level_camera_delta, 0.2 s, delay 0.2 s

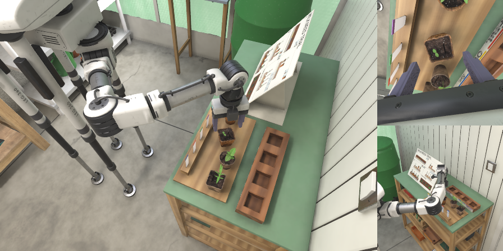R 105 678 463, 1 100 -7, 99 0 15, 78. Base. Camera 802, -4 82 57, 100 5 0

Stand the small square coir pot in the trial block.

R499505501500500500500 B500500500
